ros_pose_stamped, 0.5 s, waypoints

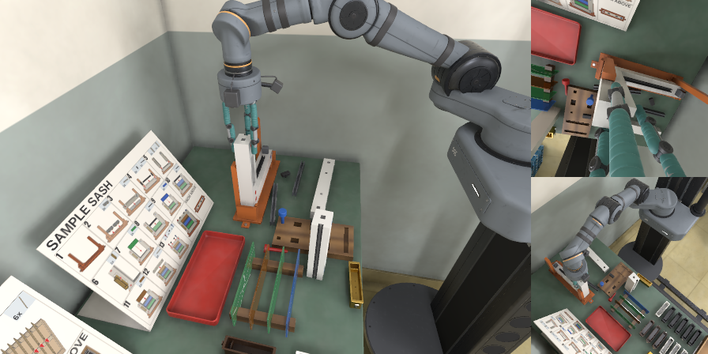R 652 -79 1007, -1 0 -100, 82 -57 -1, 47. Base. Camera 478 601 1468, 14 -76 -64, -99 -15 -3
pose: {position: {x: 0.6517, y: -0.0786, z: 1.0073}, orientation: {x: -0.885, y: -0.465, z: 0.003, w: 0.002}}
gripper: {position: 0.0470}
base: {forward: 0.0000, left: 0.0000, turn_left: 0.000}

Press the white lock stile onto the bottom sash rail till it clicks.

pose: {position: {x: 0.6525, y: -0.0782, z: 1.0029}, orientation: {x: -0.885, y: -0.465, z: 0.002, w: 0.001}}
gripper: {position: 0.0642}
base: {forward: 0.0000, left: 0.0001, turn_left: 0.000}
